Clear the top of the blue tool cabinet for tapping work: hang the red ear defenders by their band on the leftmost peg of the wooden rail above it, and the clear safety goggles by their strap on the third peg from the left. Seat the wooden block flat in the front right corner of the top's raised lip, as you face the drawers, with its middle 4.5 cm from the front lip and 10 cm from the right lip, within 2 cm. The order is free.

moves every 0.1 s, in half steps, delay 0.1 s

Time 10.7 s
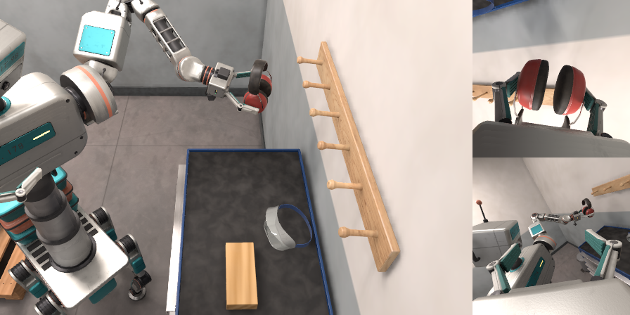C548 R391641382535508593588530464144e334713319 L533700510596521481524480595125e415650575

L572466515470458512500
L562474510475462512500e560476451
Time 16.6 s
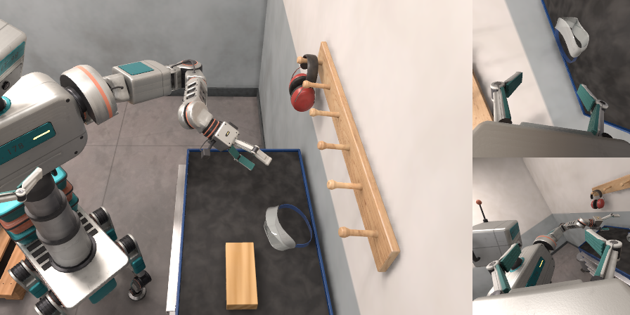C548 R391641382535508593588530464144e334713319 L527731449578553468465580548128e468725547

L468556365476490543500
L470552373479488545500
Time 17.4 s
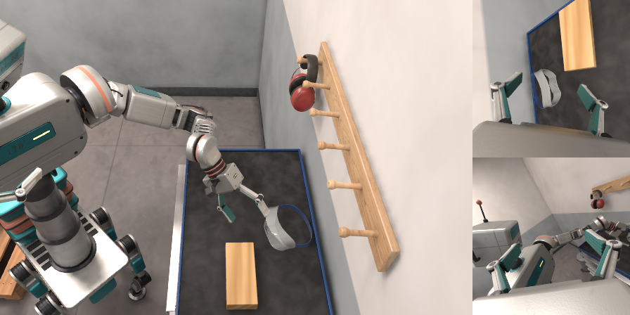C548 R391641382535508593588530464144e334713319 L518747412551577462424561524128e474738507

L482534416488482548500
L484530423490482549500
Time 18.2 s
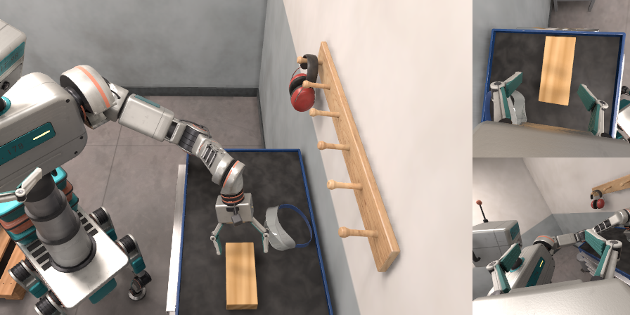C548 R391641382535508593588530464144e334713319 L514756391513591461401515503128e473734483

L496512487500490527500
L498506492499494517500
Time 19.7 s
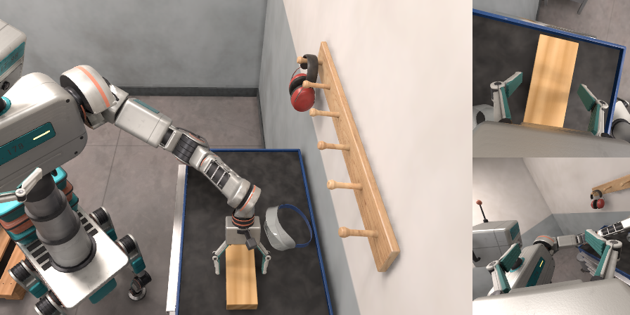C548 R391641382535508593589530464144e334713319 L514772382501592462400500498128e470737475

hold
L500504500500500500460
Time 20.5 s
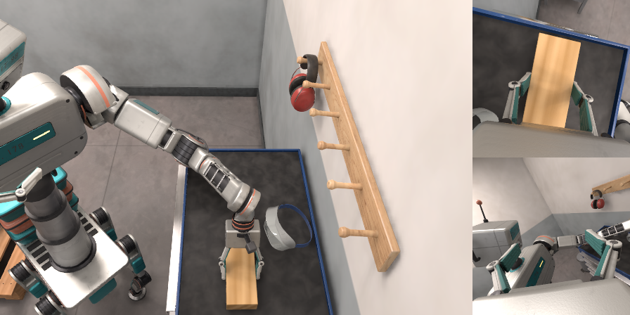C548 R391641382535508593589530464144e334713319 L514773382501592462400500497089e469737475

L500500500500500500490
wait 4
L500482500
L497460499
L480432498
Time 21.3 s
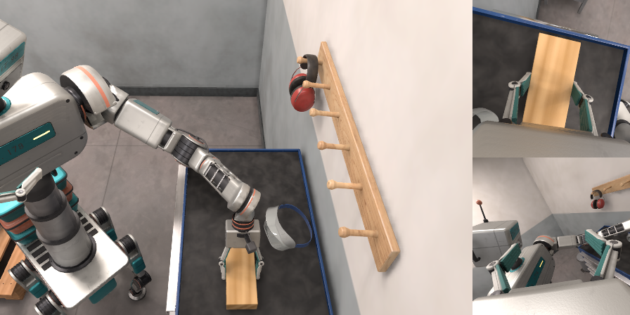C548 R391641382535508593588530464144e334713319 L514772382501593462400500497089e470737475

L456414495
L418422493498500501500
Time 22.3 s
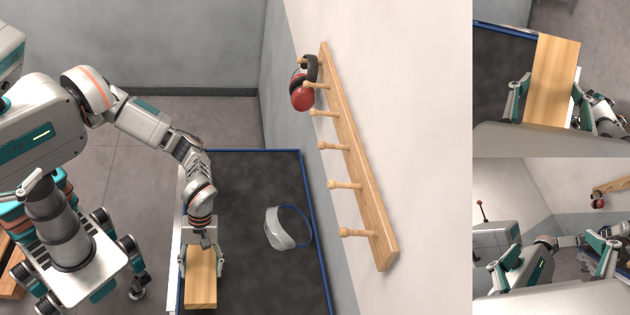C548 R391641382535508593589530464144e334713319 L483762378501593462400500497089e469740477

hold
hold
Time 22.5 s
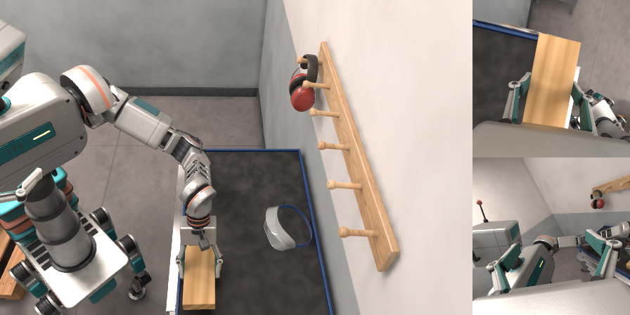C548 R391641382535508593589530464144e334713319 L483763378501593462400500497089e469740477

hold
L497512499
L494528495
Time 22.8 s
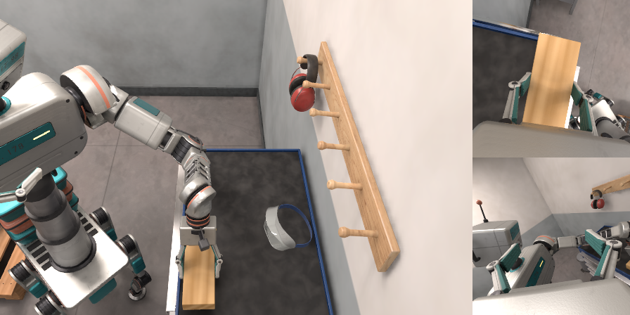C548 R391641382535508593589530464144e334713319 L483763378501593462400500497089e469740477

L491546492
L490556488
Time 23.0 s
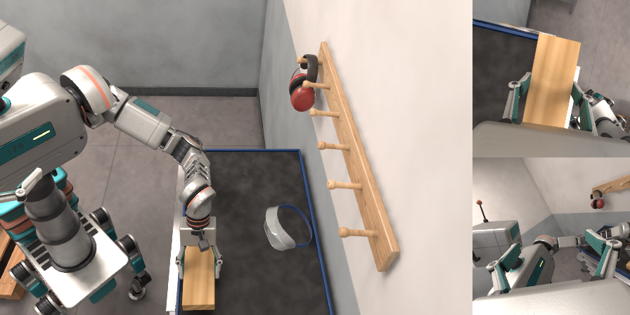C548 R391641382535508593589530464144e334713319 L482765377501593462400500497089e468742477

L488550487
L485536486
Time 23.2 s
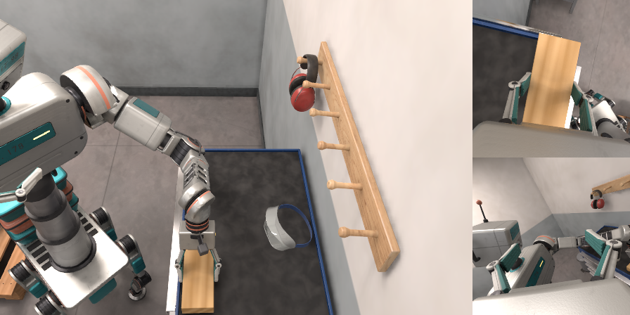C548 R391641382535508593588530464144e334713319 L482770377501593462400500497089e466745477

L488518489
L491508492
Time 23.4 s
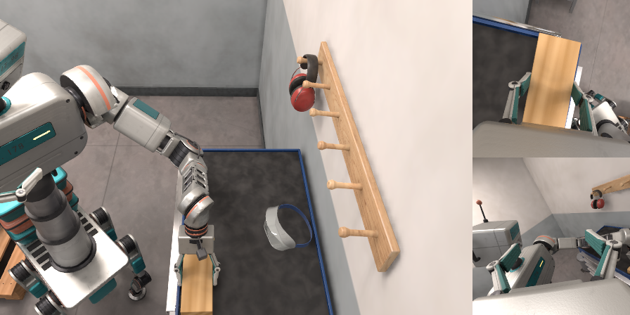C548 R391641382535508593588530464144e334713319 L481773375501593462400500497089e465746476

hold
hold
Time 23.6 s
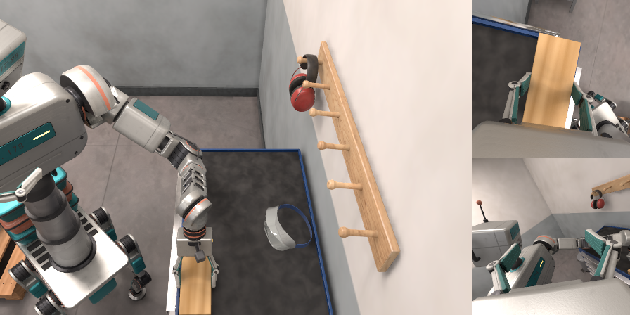C548 R391641382535508593589530464144e334713319 L480773375501593462400500497089e465746476

L498500501
hold
L498502501500500500522
hold
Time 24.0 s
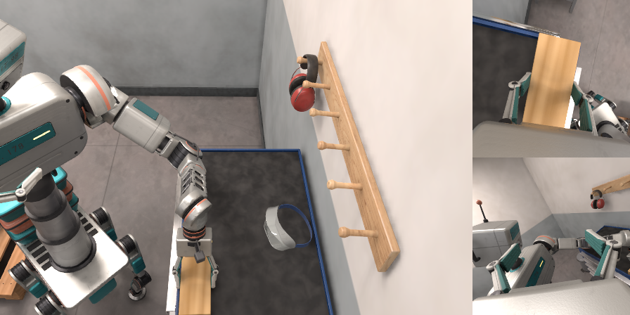C548 R391641382535508593589530464144e334713319 L480773375501593462400500497089e465746476

hold
hold
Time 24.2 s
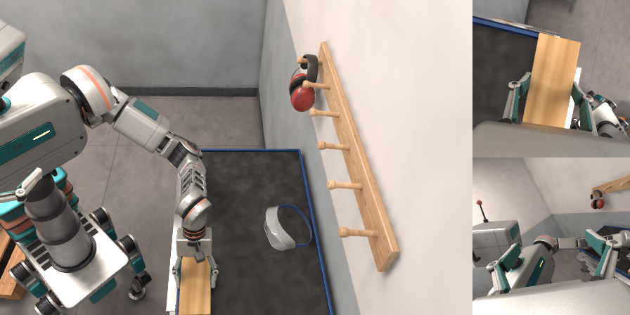C548 R391641382535508593589530464144e334713319 L480773375501593462400500497095e465746476

hold
L502500499
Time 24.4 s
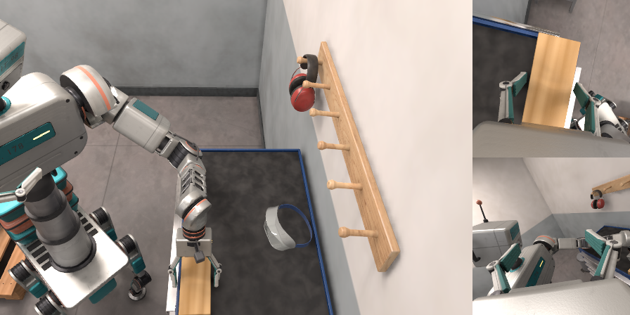C548 R391641382535508593589530464144e334713319 L480773375501593462400500497112e465746476

hold
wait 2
L500484506
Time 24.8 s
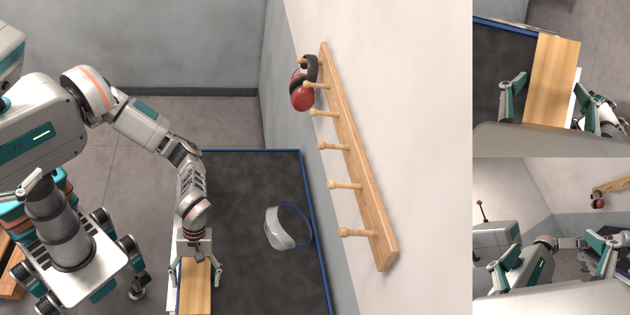C548 R391641382535508593589530464144e334713319 L480773375501593462400500497112e465746476

L501464516
L508436533500496500500
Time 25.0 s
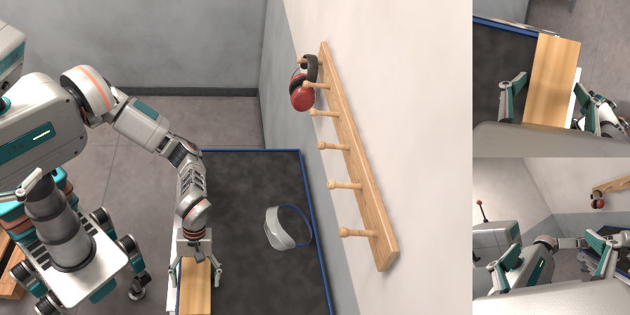C548 R391641382535508593589530464144e334713319 L480772375501593462400500497112e466745476

L520418550500494500500e531460532
L548418571499490498500e535460550
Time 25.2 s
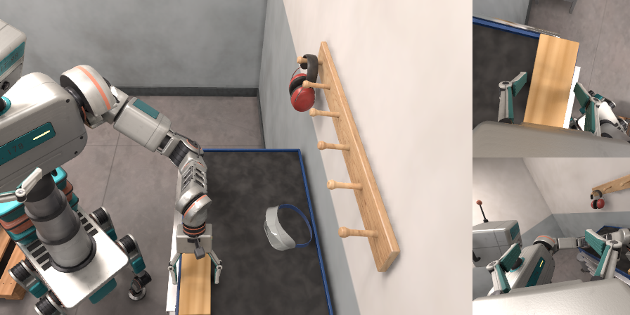C548 R391641382535508593589530464144e334713319 L480768378501592462400500496112e468742479

L574428588499490498493e535462564
L598444597501490497500e534464573
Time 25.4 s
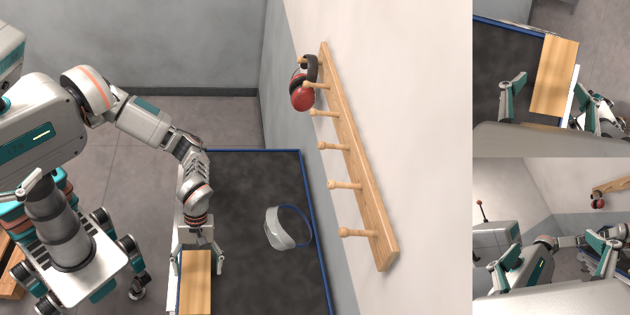C548 R391641382535508593589530464144e334713319 L484761383503592462400501493112e471740483

L610456601501490497486e530466574
L616464600501490497500e525470572
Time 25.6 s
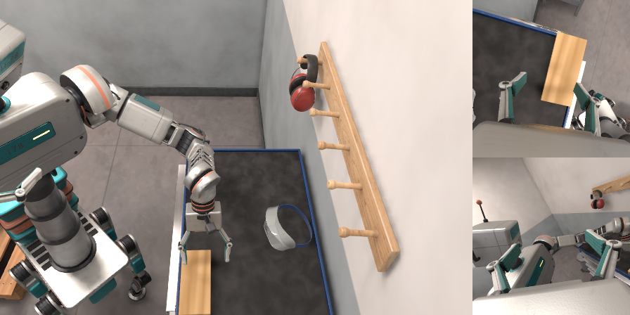C548 R391641382535508593588530464144e334713319 L491757391505592462400501491100e473737489

L618470601501490497492e519474567
L620472600501490497500e516474558
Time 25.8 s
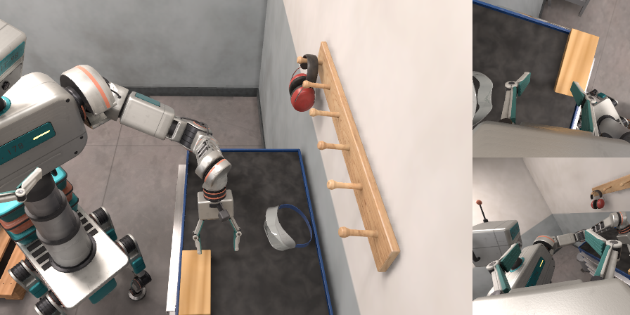C548 R391641382535508593588530464144e334713319 L500754398506592462401502488094e475735495

L622476600501490497500
L622480600501490497500
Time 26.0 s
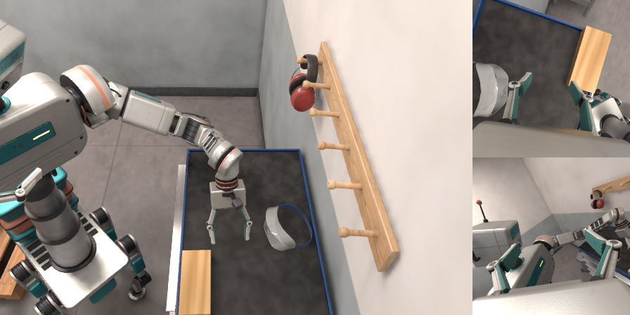C548 R391641382535508593588530464144e334713319 L509752406508592462401502486090e476733499

L623482597501490497500
L620488592502488499500
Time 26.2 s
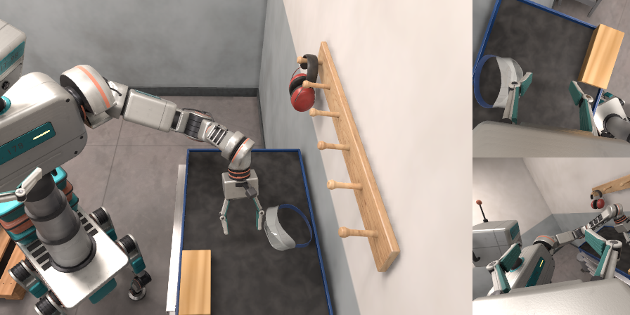C548 R391641382535508593588530464144e334713319 L519750414509592463402503483090e477731503

L613496584500488500500
L593508561499488503500e503490503
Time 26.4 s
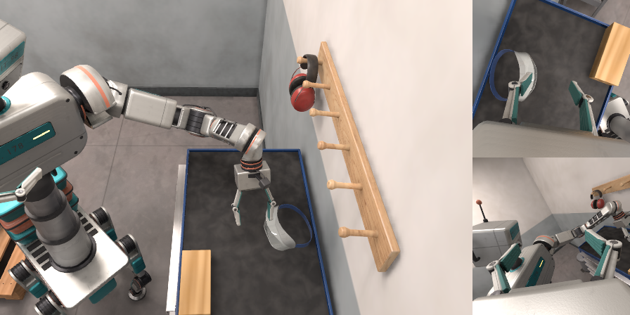C548 R391641382535508593588530464144e334713319 L528749421510593463402503480090e478729505

L567518539499488504500
L540518519499490504500
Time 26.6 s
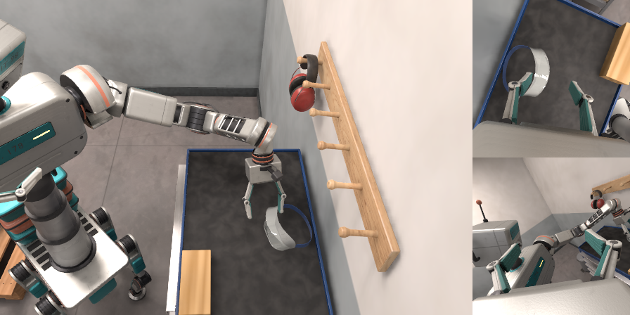C548 R391641382535508593588530464144e334713319 L536750426510592463403502477090e478728505

L519514508
hold
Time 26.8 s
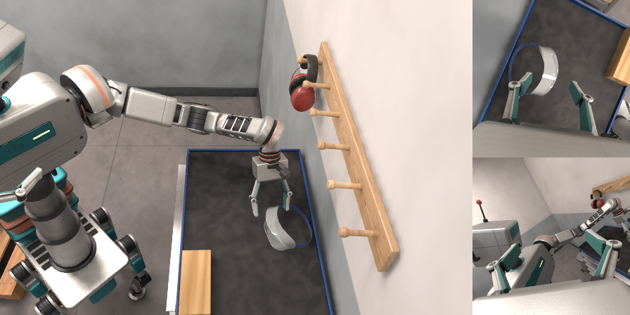C548 R391641382535508593588530464144e334713319 L539751428509593463403500475090e478728504

hold
hold
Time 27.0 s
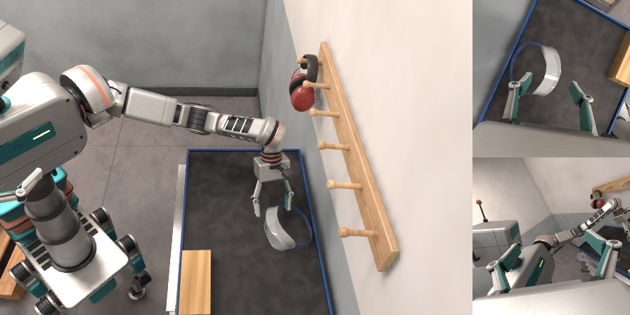C548 R391641382535508593589530464144e334713319 L539752428510593463403500474090e478728504

hold
L502512493
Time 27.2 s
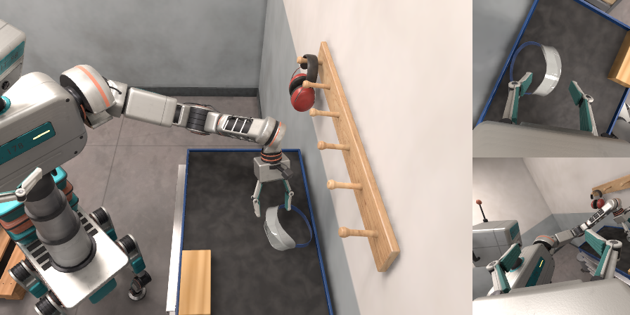C548 R391641382535508593589530464144e334713319 L539752428510593463404500474090e478729504

L503528489
L505554477
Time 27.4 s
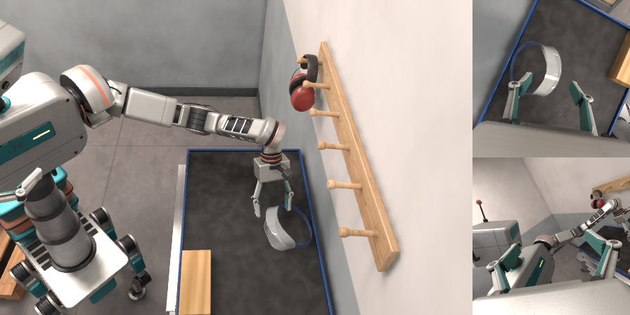C548 R391641382535508593589530464144e334713319 L539753427510593463404500474090e477729503

L509574470
L511582467
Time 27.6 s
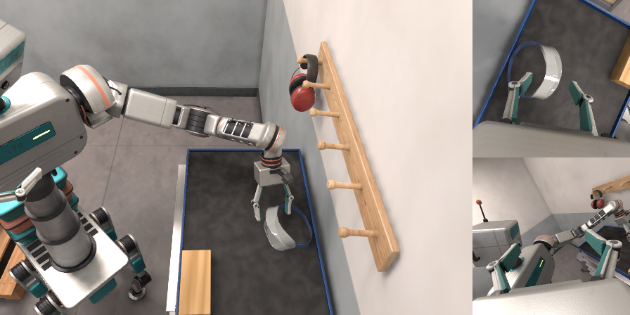C548 R391641382535508593589530464144e334713319 L540758425510593464404500474090e477731502

L509580468
L506570473
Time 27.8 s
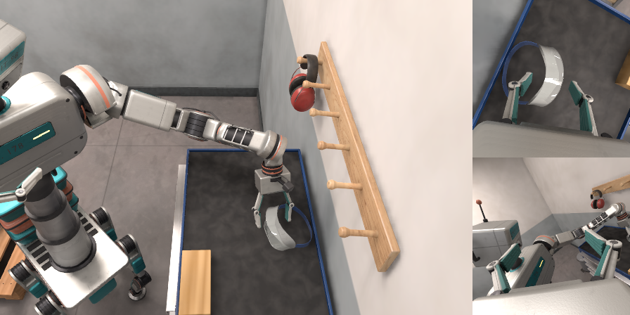C548 R391641382535508593588530464144e334713319 L541765423509593464404500474090e476734500

L505556477
L504536486
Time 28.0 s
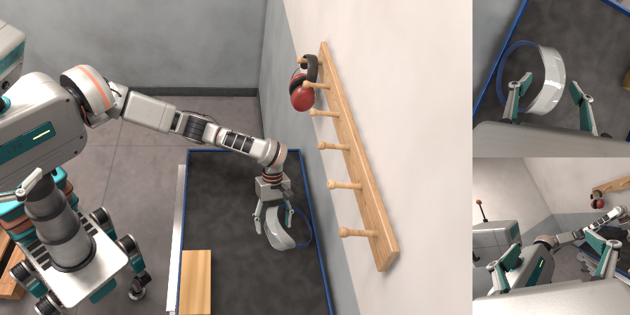C548 R391641382535508593588530464144e334713319 L541770421510593464403500474090e475735498

L502520493
hold
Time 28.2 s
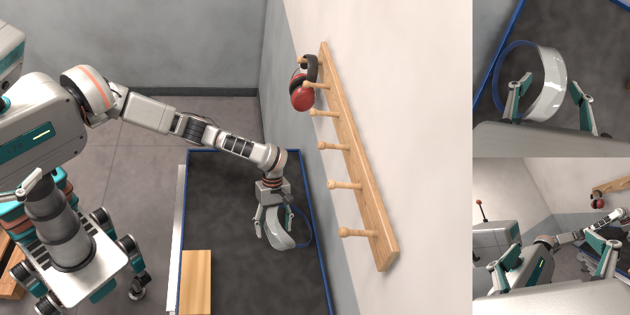C548 R391641382535508593588530464144e334713319 L541772420510593464404500474090e475736497

L499502498500500500460
L499500498500500500460
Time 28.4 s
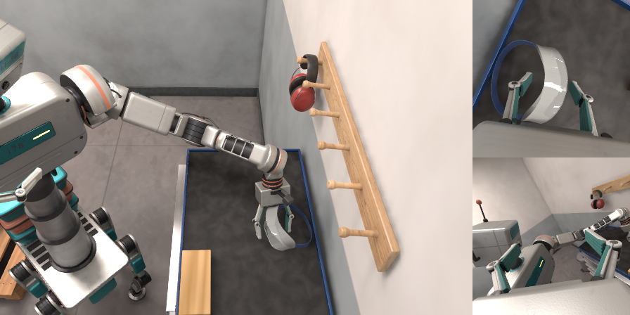C548 R391641382535508593589530464144e334713319 L541772420510593464404500474090e475736497

L500500500500500500460
L500500500500500500460
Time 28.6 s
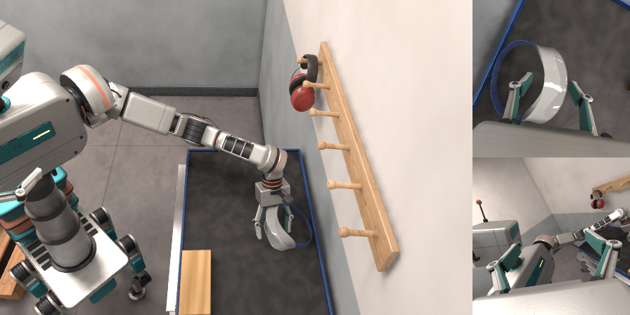C548 R391641382535508593589530464144e334713319 L541772420510593464404500474069e475736497

L500500500500500500460
L500500500500500500460
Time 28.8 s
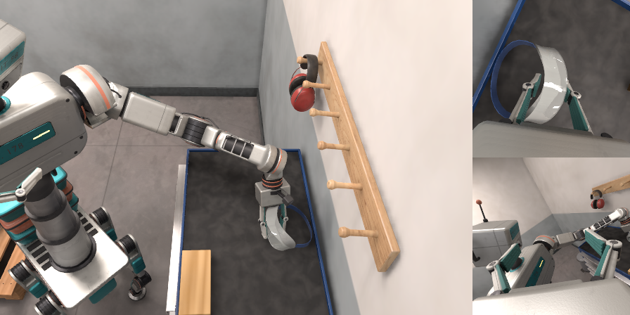C548 R391641382535508593589530464144e334713319 L541772420510593464404500474049e475736497

L500500500500500500460
L500500500500500500490
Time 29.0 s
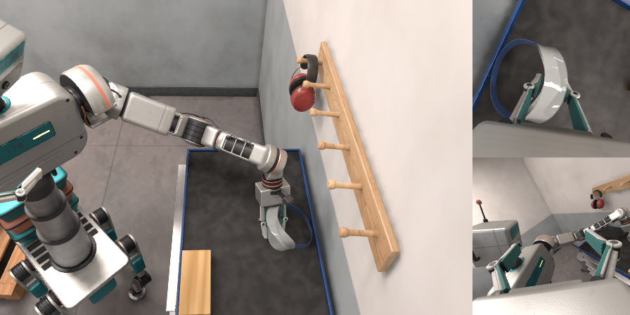C548 R391641382535508593589530464144e334713319 L541772420510593464404500474047e475736497

L500500500500500500490
L500500500500500500490
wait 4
L500482500
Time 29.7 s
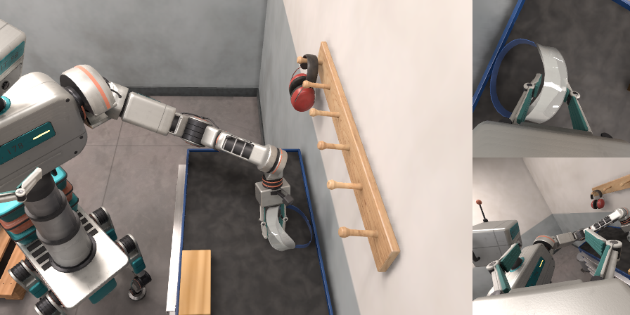C548 R391641382535508593589530464144e334713319 L541772420510593464403500474047e475736497

L500462500499500498500
L502446499499500490500
